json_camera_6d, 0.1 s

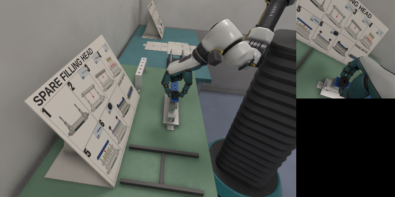R 92 -19 602, -4 82 57, -96 -19 21, 22, tips 13 26 124, 25 63 126, 5 63 125, -10 42 56, -22 42 51. Base. Camera 470, 6 -81 -59
{"arm": {"position": [0.092, -0.019, 0.602], "rotation": [-0.279, 0.543, -0.792, -0.960, -0.191, 0.207], "gripper": 0.022, "thumb": [0.013, 0.026, 0.124], "index": [0.025, 0.063, 0.126], "middle": [0.005, 0.063, 0.125], "ring": [-0.010, 0.042, 0.056], "little": [-0.022, 0.042, 0.051]}, "base": [0.000, 0.000, 0.000]}

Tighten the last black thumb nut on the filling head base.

{"arm": {"position": [0.093, -0.018, 0.601], "rotation": [-0.704, 0.392, -0.592, -0.710, -0.434, 0.555], "gripper": 0.007, "thumb": [0.018, 0.041, 0.121], "index": [0.023, 0.054, 0.123], "middle": [0.005, 0.057, 0.123], "ring": [-0.011, 0.044, 0.055], "little": [-0.021, 0.042, 0.051]}, "base": [0.000, 0.000, 0.000]}
